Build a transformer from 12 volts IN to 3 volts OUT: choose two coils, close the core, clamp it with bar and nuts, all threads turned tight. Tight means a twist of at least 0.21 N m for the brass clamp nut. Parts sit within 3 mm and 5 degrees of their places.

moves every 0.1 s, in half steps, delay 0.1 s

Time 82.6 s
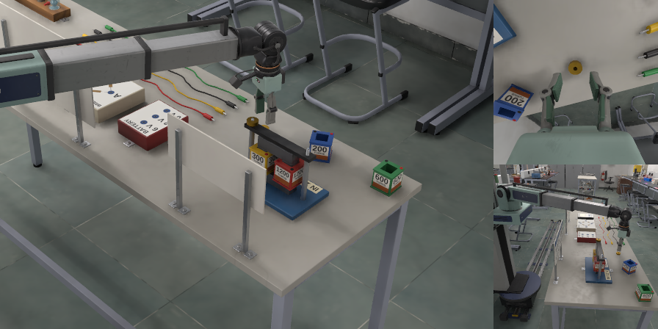C536 R523799717500600500454500589048e500741705

R500514498
R500530498
R500544498
R500548500
R500540500
R500528500
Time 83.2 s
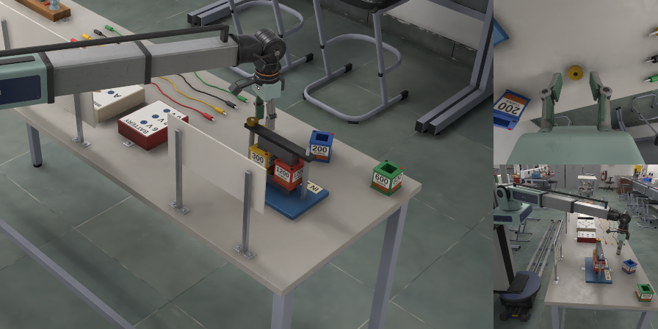C536 R523805716500600500454500589048e500746705

hold
hold
R500502500
R500502500498502502460
R500502500498502502460
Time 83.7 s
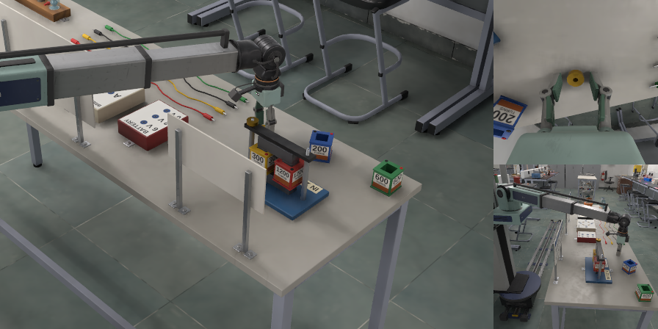C536 R523809716501600500454500589048e500750705

R500500500500500500460
R500500500500500500460
R500500500500500500469
R500500500500500500500
hold
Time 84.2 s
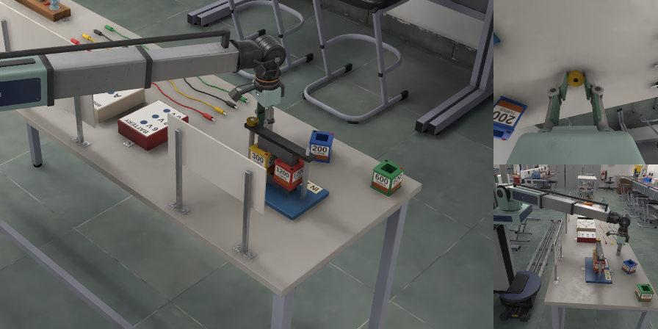C536 R523809716500600500455500589029e501750705

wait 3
R502474498502498498500
R503446494503494494500
R505414479503482492500
R511396462503464490500
R519394435501440490500
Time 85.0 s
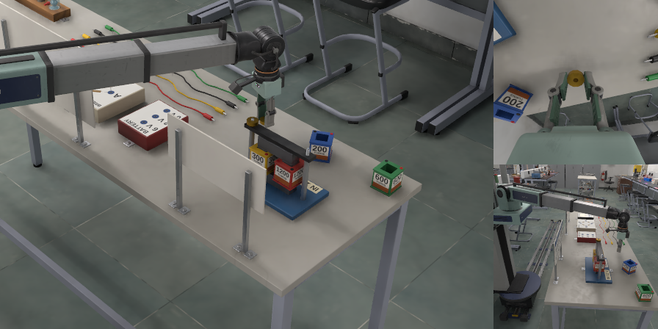C536 R524799714504600501449501586029e499743703

R526402412497418492500
R528422395493402495500
R531438389492394497500
R533450385492390499500
R532454383492390499500
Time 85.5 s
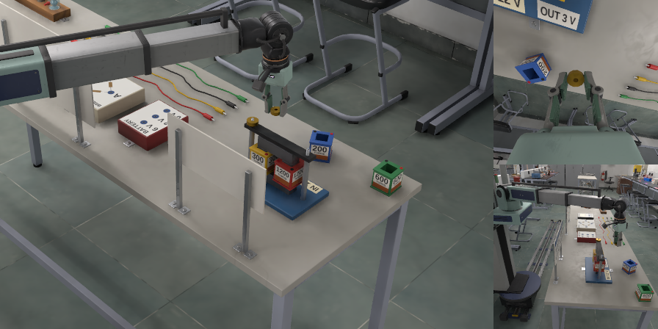C536 R529780694507600503407505536029e501726686

R532456383490388499500
R532456383490388499500
R532456383492388499500
R535456384492388501500
R532456383492388501500
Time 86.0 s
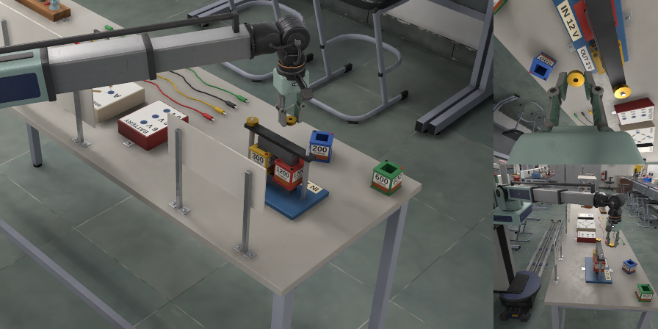C536 R536772671505600501408506462029e509717664

R533458385492390501500
R530470391494396503500
R527480403497406505500
R520500427497428506500
R513514448497450506500
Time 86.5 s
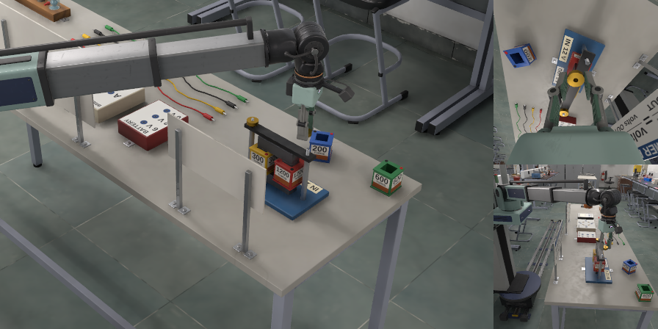C536 R543764646503600501463502407029e517710643

R506518473499472504500
hold
hold
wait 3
R500502500
R500506500
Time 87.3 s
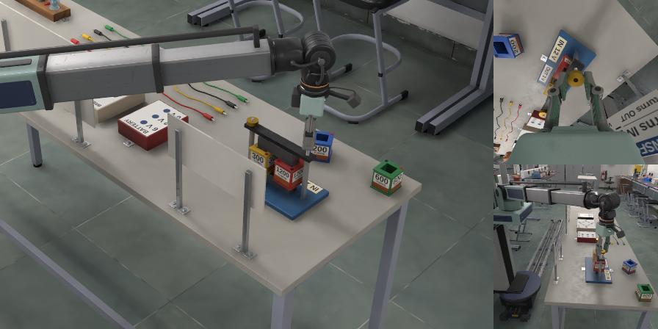C536 R545766640500600500486500401029e520712637

R500508500
R500510500
R500510500
R500510500
R500512500
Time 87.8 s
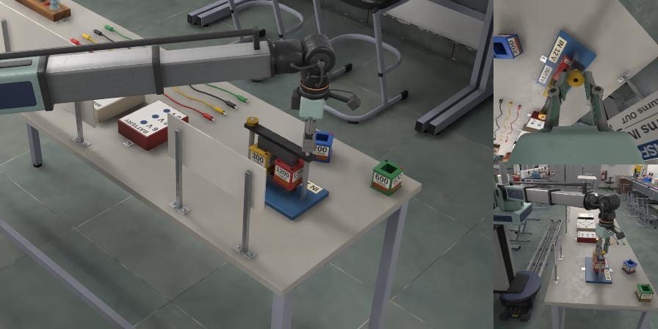C536 R545768640500600500486500401029e520713637

R500512500
R500512500
R500512500
R500512500
R500510500
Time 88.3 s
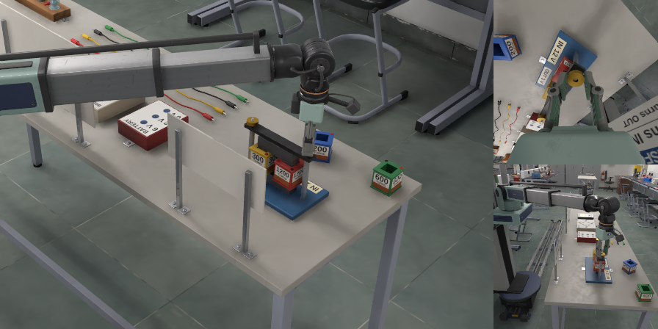C536 R545771640500600500486500401029e520716637

hold
hold
R500502502500548500500
R500502502500596500500
R500502500500632500500
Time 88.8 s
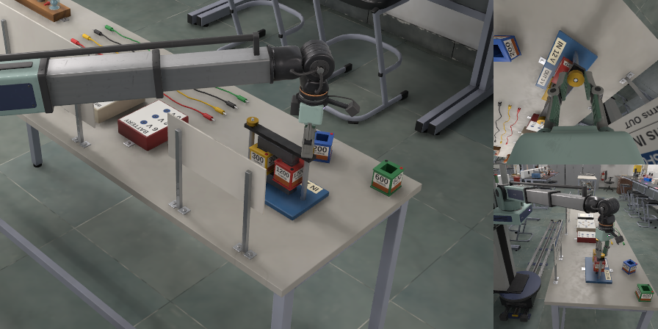C536 R545771640500600500479500402029e520716637

R500502500500642500500
R500502500500644500500
R500502500500644500500
R500502500500644500500
R500502500500644500500
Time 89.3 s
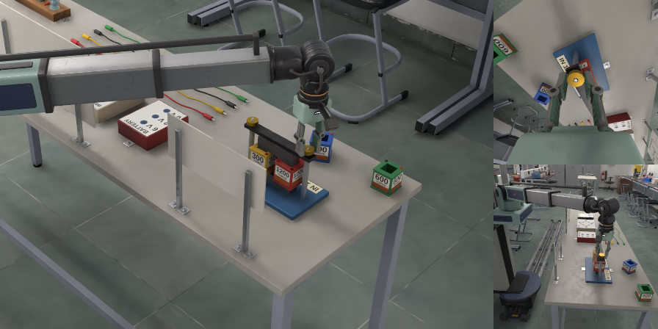C536 R545772640500600500405500468029e520716637

R500502500500644500500
R500502500500644500500
R498502500500644500500
R498502500500644500500
R498502500500644500500
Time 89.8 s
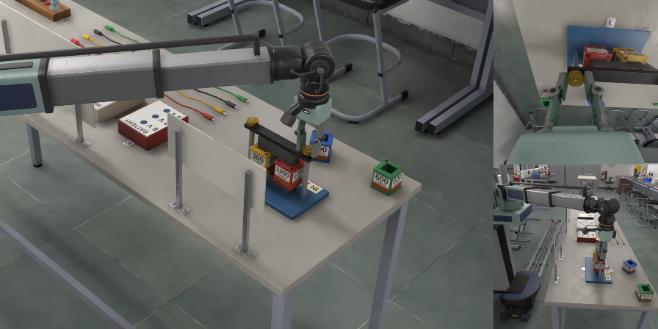C536 R545772640500600500428500569029e520716637

R498502500500644500500
R498502500500644500500
R498502500500644500500
R498502500500644500500
R498502500500644500500
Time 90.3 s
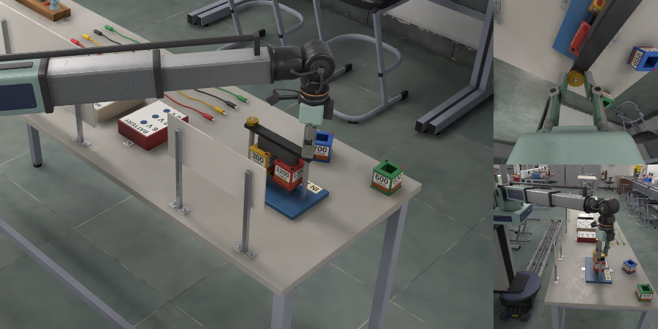C536 R545772639500600500528500596029e520716637

R498502502500644500500
R498502502500644500500
R498502502500644500500
R498502502500644500500
R498502502500644500500
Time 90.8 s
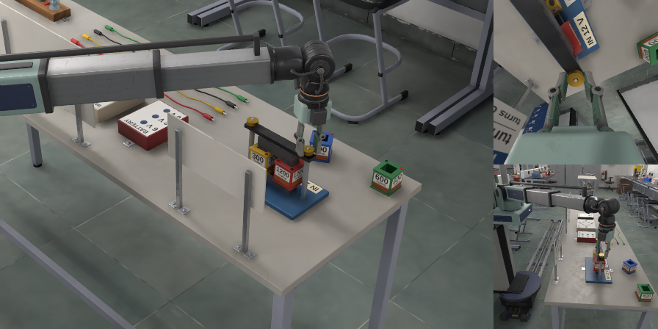C536 R545772639500600500598500520029e520717637

R498502502500644500500
R500502502500644500500
R500502502500640500500
R500502502500612500500
R500502502500578500510
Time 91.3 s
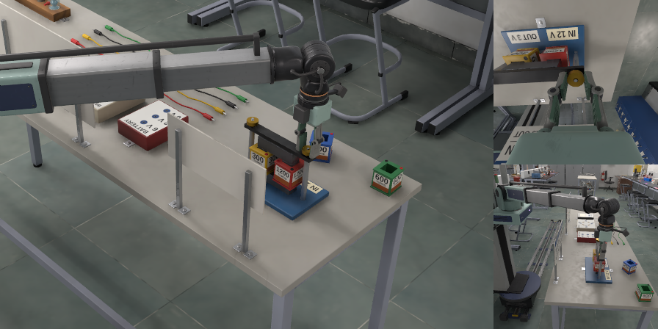C536 R545772639500600500563500422029e520717637

R500502502500542500509
hold
hold
R500500500500492500500
R500500500500450500500
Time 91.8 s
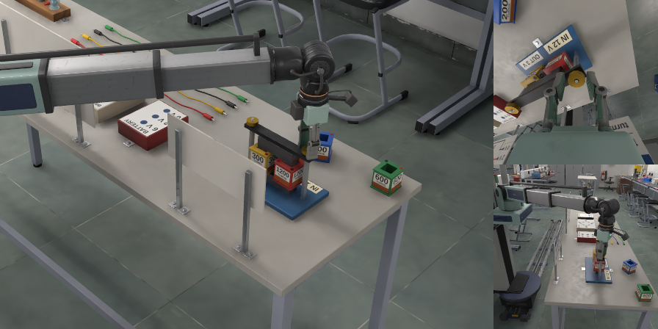C536 R545772640500600500532500405038e520717637

R500498500500404500500
R500498500500370500500
R500498500500356500500
R500500500500352500500
R500500500500352500500
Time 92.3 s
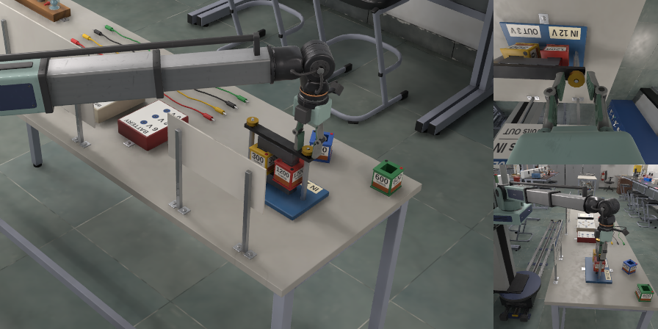C536 R545772640500600500585500447038e520717637

R500500500500354500500
R500500500500354500500
R500500500500352500500
R500500500500352500500
R500500500500352500500
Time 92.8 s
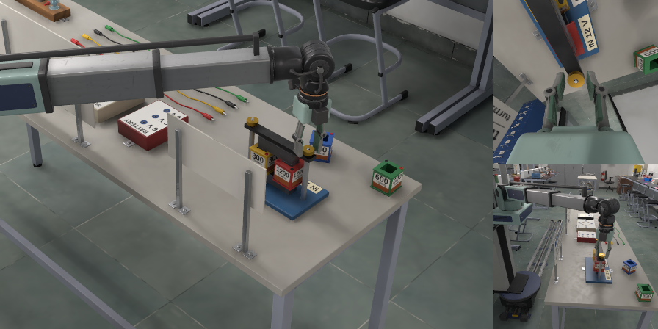C536 R545772640500600500585500553038e520717637

R500500500500354500500
R500500500500354500500
R500500500500352500500
R500500500500352500500
R500500500500352500500
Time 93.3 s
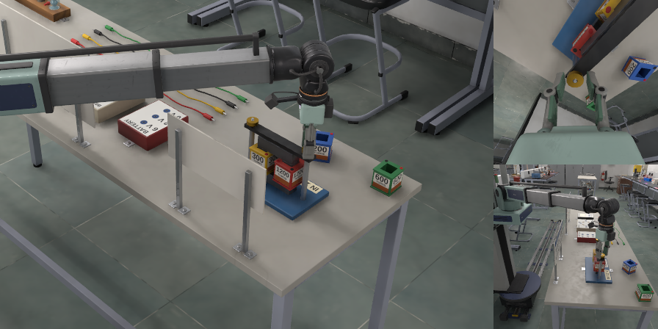C536 R545772640500600500490500600038e520717637

R500500500500352500500
R500500500500352500500
R500500500500354500500
R500500500500354500500
R500500500500354500500
